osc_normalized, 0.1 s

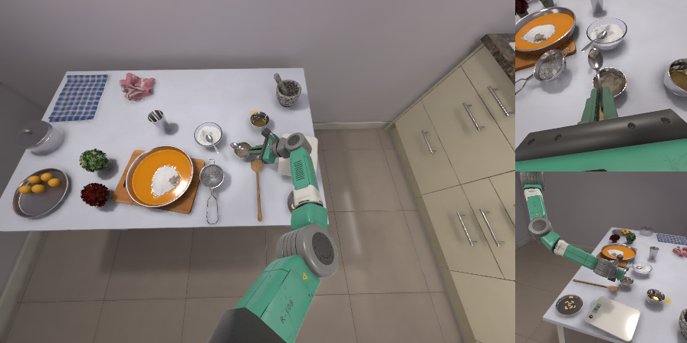R 520 263 98, -22 74 -63, 94 34 7, 8. Camera 245 33 768, 29 22 -93, 60 -80 0

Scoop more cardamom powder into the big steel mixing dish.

[-0.119, 0.072, 0.018, -0.036, -0.016, 0.063, 0.91]
